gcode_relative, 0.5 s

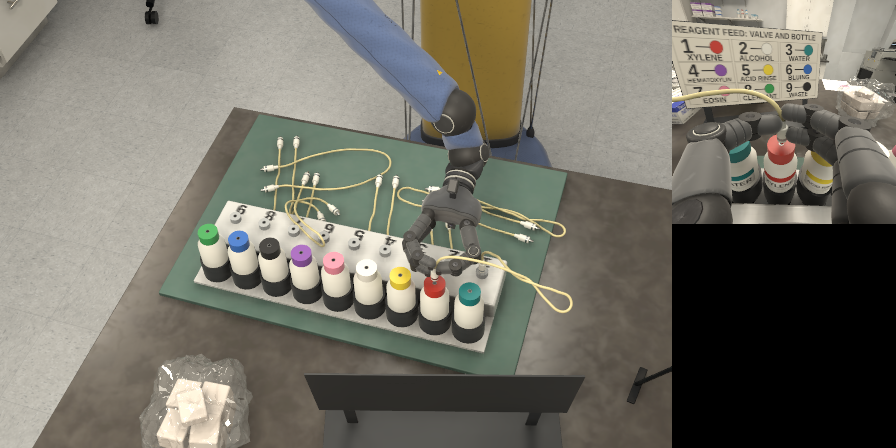R 1108 -78 191, 96 -22 -16, -23 -97 -2, 0, tips 0 -14 158, 15 5 161, -15 13 161. Base. Camera 2120 -38 1548, -63 -13 -77, -10 99 -8

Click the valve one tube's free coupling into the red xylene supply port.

G91 G1 X2.8 Y-0.8 Z-15.0 A0.5 B1.4 C0.0 S0.0
M100 (thumb) 0.0 2.7 -0.9
M100 (index) 0.0 -1.6 -0.7
